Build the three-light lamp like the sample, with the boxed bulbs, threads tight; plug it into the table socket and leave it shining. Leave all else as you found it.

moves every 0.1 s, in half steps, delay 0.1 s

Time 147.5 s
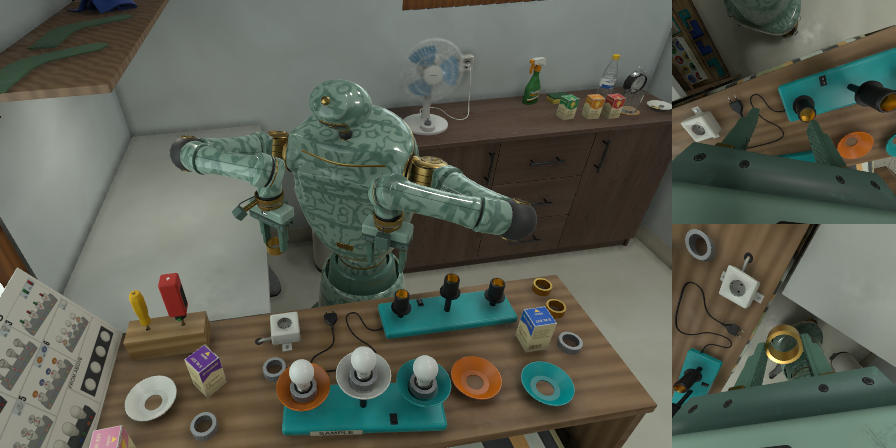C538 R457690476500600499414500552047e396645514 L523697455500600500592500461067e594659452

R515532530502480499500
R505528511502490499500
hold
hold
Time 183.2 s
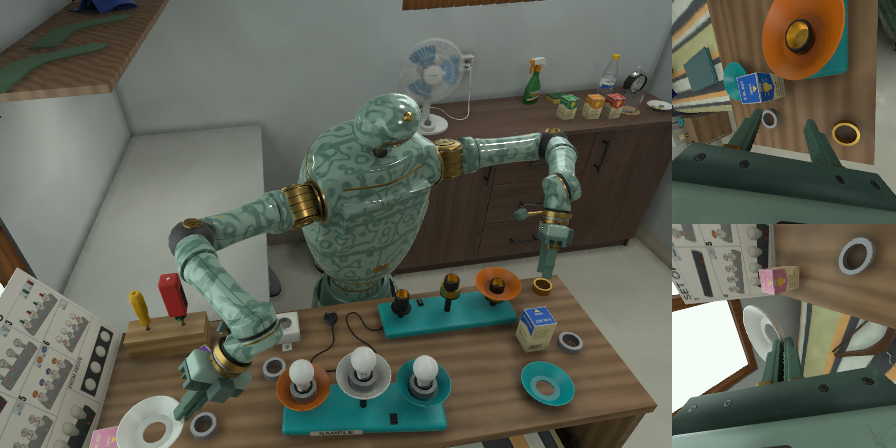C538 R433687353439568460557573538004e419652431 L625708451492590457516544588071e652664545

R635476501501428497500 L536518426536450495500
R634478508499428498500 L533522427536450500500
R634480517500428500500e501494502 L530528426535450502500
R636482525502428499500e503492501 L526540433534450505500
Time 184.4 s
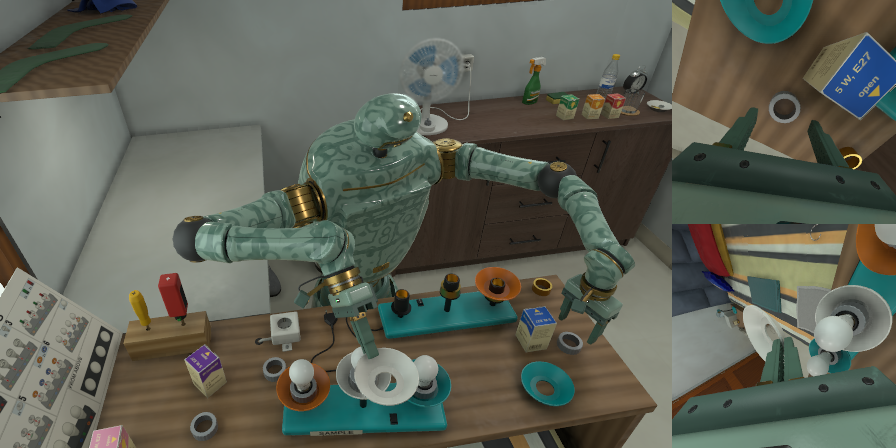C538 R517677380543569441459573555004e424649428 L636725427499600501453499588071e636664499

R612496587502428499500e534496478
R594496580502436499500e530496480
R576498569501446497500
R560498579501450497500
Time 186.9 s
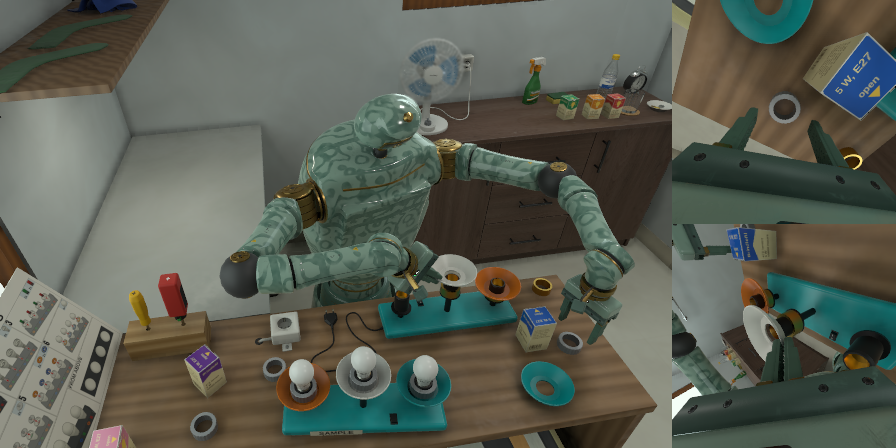C538 R555700447566567535442574467004e448661414 L636725427499600501453499588071e636664499

R499526503
R499524503
R498516501
hold
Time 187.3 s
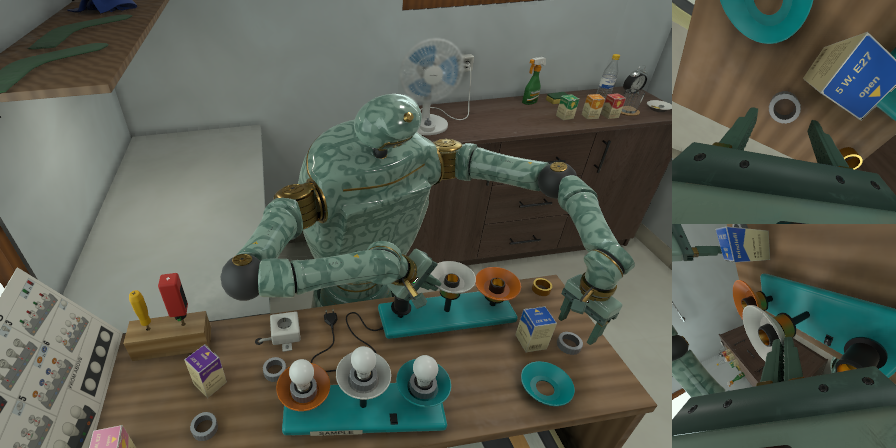C538 R555705447566567535442574467004e448663413 L636725426499600501453499588071e636664499

hold
hold
L499530503500498500493
L500558504499498498491
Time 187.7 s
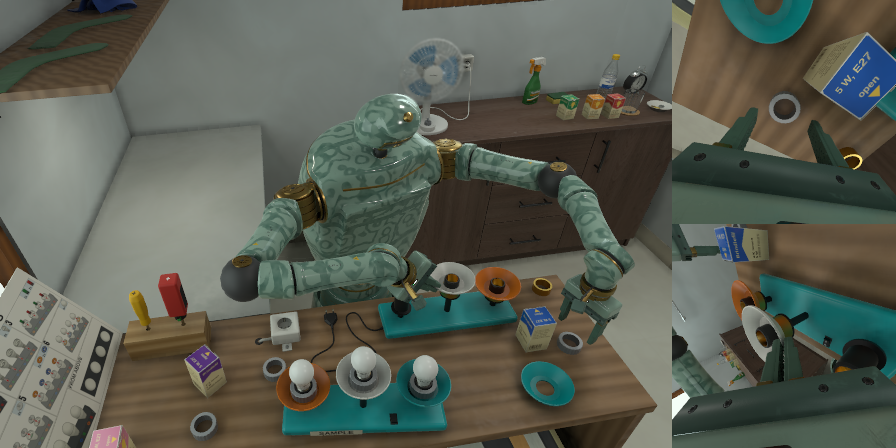C538 R555705447566566535442575467004e448663413 L636726426499600501452499588071e636665499

R501502502 L502558504
L501540502
L501524502
L501512502
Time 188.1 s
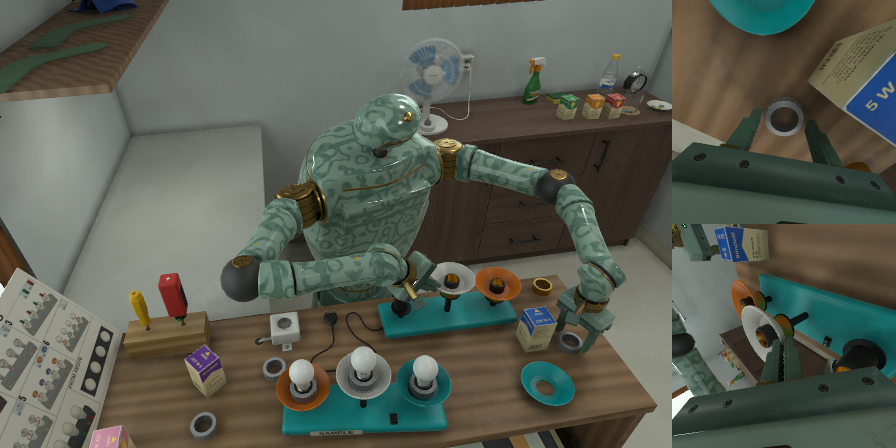C538 R555705447566566535442575467004e448663413 L636737427500600501452499588062e637670499

L500504500
hold
L498498501
L498498501500500500488
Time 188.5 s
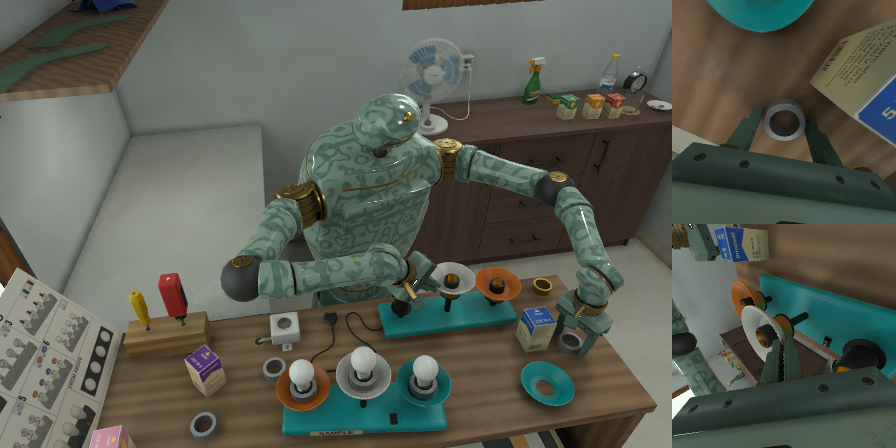C538 R555705447566566535442575467004e448663413 L636738427500600501452499588062e637671499

hold
hold
hold
L501498502500500500496
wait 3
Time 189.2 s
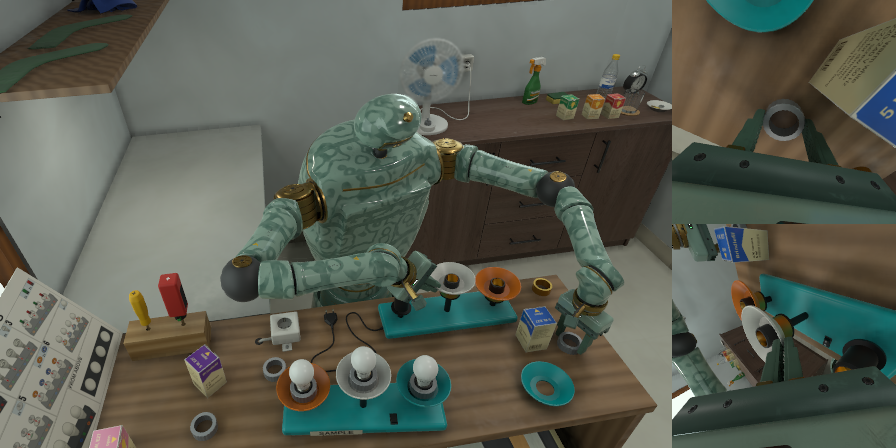C538 R555705447566566535442575467004e448663413 L636738427500600501452499588053e637670499

R500500500500500500500
hold
hold
hold
R500498500500500500500
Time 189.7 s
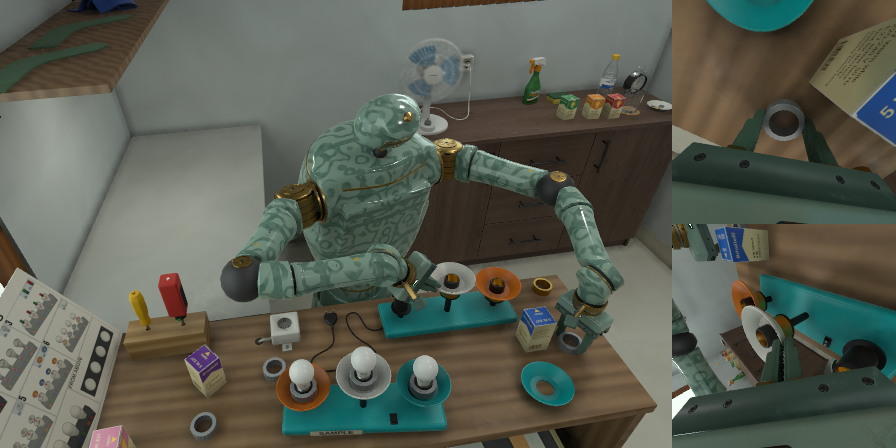C538 R555705446566566535442575468004e448663413 L636738427500600501452499588053e637670499

hold
R499498503
hold
R498500501500500500510
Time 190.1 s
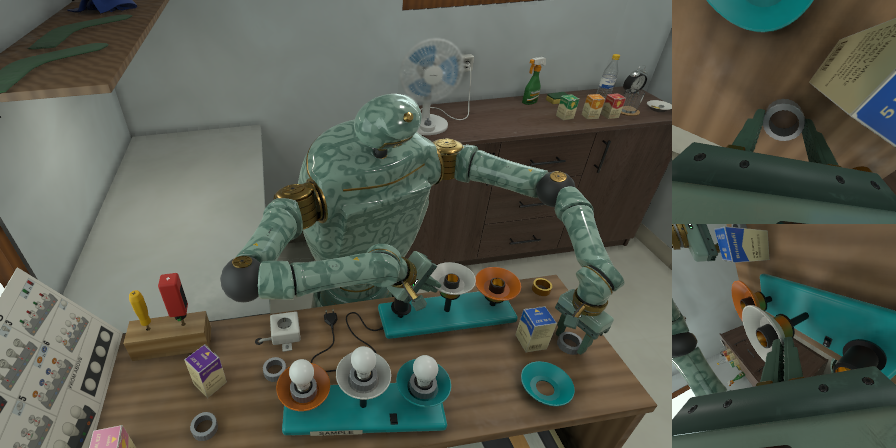C538 R555705446566566535442575468004e448663413 L636738427500600501452499588053e637670499

hold
hold
hold
R495490498500500500526 L500492500
R473462487499500503500 L498464501
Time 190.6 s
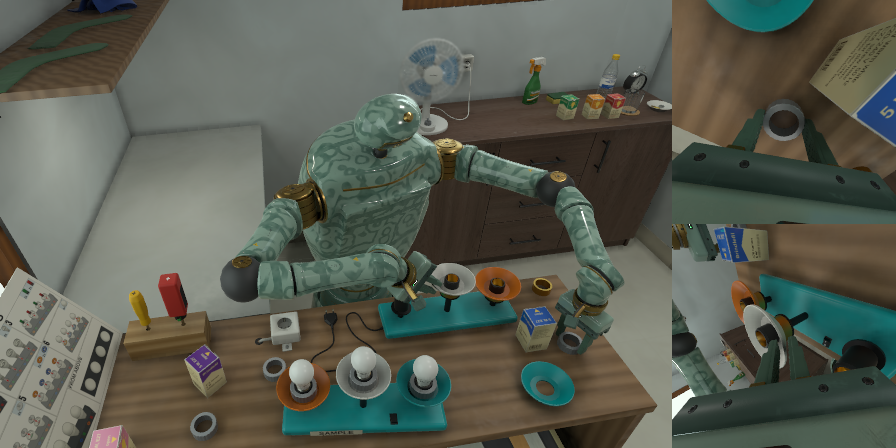C538 R555705446566566535442575468028e447663413 L636738427500600501452499588053e637670499

R457436482499500503532 L498442501
R470430490 L496456502
R496444500 L498484501
R505468502 L503498501
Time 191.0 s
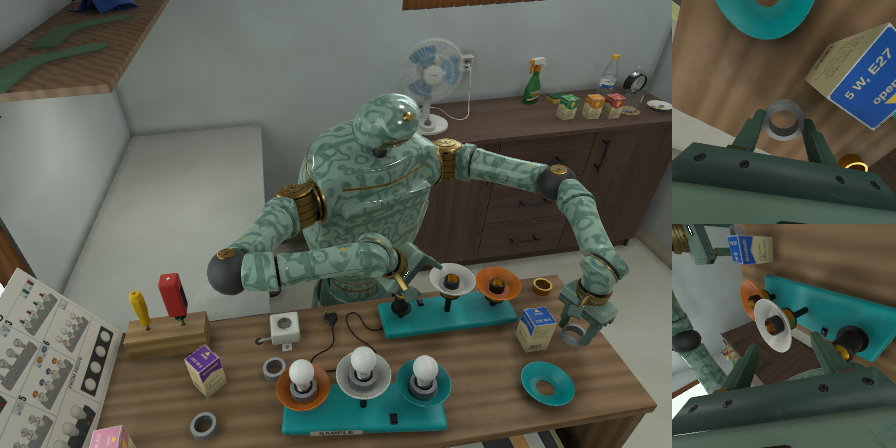C538 R548692443566567535441574467071e441659416 L635730427500600501452499588053e637666500

hold
hold
hold
hold
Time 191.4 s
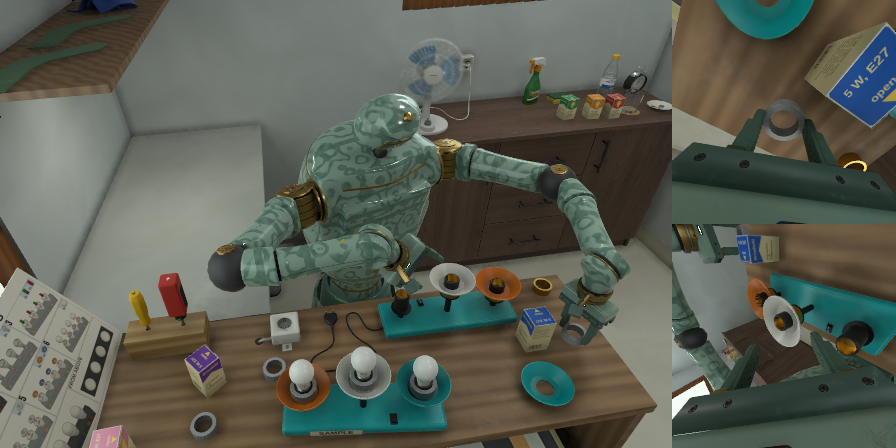C538 R549690444565567535441574467071e441658416 L636730427500600501452499588053e637666500

hold
R501500502
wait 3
R498494501 L498492501
R497480504e500508500 L498476501497500499500e493478504
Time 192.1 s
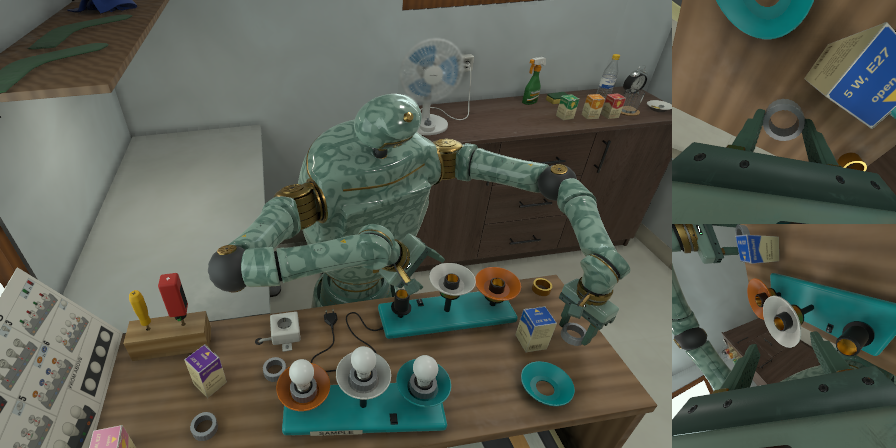C538 R549690444565567535441574467071e442658416 L636729427500600501452499588053e637665500

R498462505499500498500e504506503 L499460503e487458505
R498450505e505496506 L497446504e481450503
R499446503e507490505 L499444503e480450501
R500456500e505486506 L500456500e479456499
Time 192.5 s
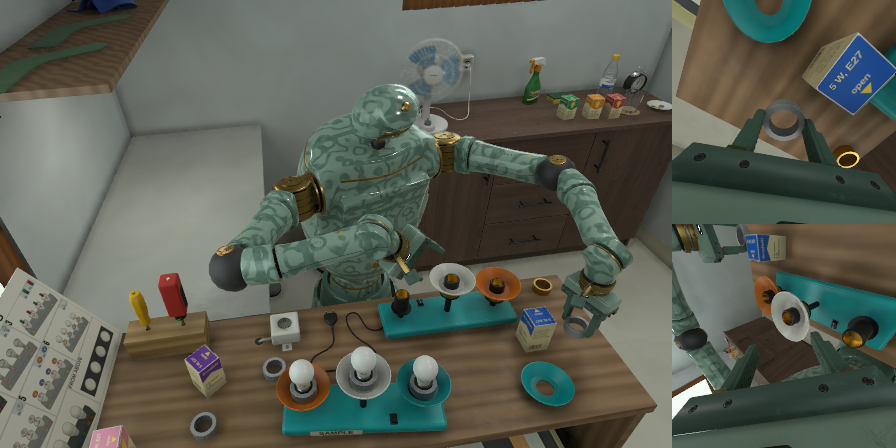C538 R549681444566567535442574467071e443658417 L635720427500600500452501588053e633655500

R500462500e505482509 L500462500e481462498
R500464500e505480509 L500464500e481464498
R500464500e505482509 L500466500e481466498
R500466500e506482508 L500466500e480466497
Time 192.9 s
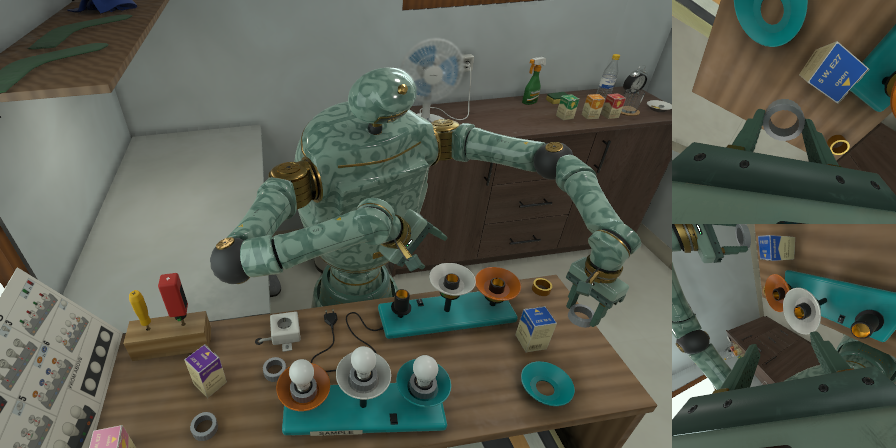C538 R549673444566567535442574467071e443654419 L636711427500600500452500588053e629647500

R500470500e506486508 L500470500e479468495
R502482499e506492508 L501484502e479478495
Re505502504 L500496500e490492494
L500502500500500500500
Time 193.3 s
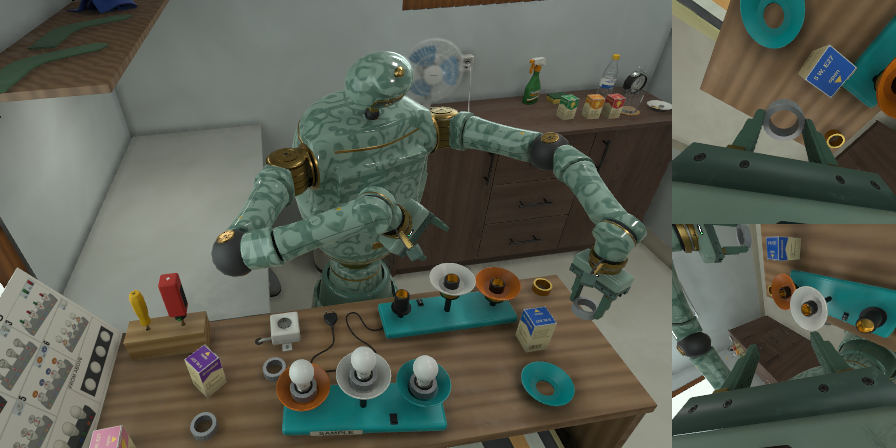C538 R549667444566567535442574467071e444652420 L636706427500600500452500588053e625642499

hold
hold
hold
R453522488495506512500 L477462489500470500500
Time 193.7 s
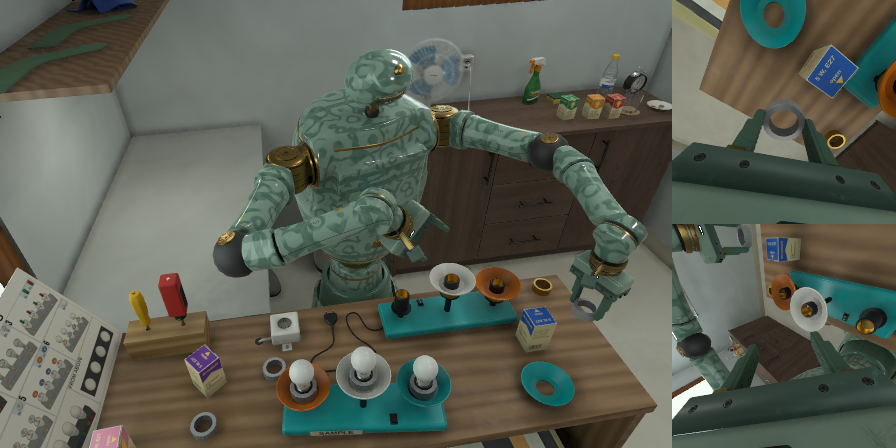C538 R549668444566567535442574467071e444652420 L636707427500600500452500588053e625642499

R410548469490514521500 L455432482501440502500
R389554462489516523500 L434426507503428501500
R388554465490516525500 L424440541502426499500
R392550468491516527500 L427458564501428502500
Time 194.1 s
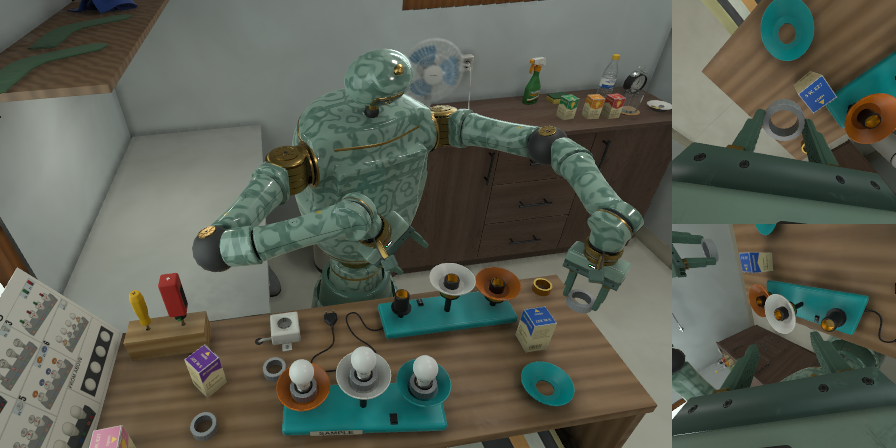C538 R531678437558577524429563469071e426651427 L625695427501600500419500559053e626634501

R392550468491518527500 L428472575501428502500
R390550464491518527500 L427486582504426503500
R387550463494516528500 L430498587504426503500
R388548465494516528500 L438512590503428501500
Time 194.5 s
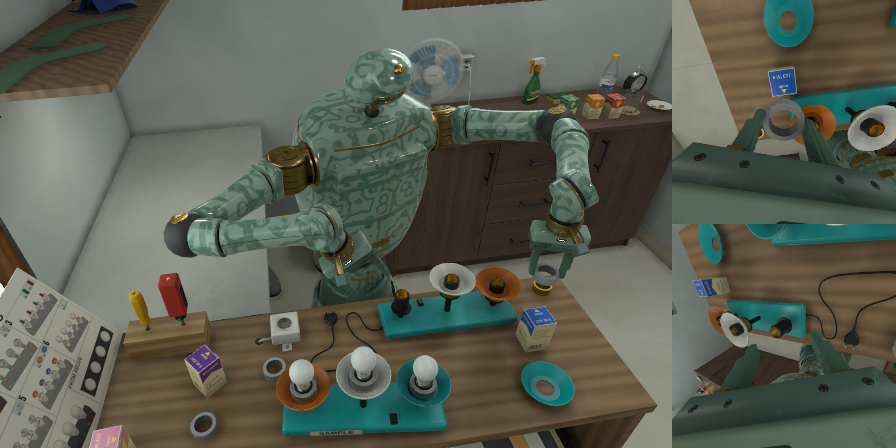C538 R507689429545589512415546476071e411651438 L609689442501600500400501508053e634631513

R389550467494516528500 L443524590503428501500
R389552467497516529500 L446536588503426501500
R389552467497516529500 L455544584503430501500
R391554466497516529500 L470546560503450501500
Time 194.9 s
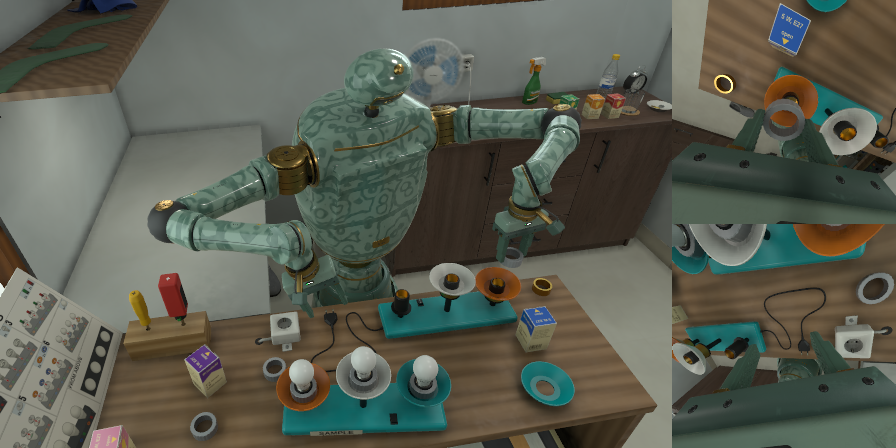C538 R483700421527596504405528486071e401650449 L597695461501600499411500455053e640637522

R393560467497518529500 L484540535501472502500
R400570470498518528500 L492524515501486502500
R410574474500516527500
R440568483499512521500
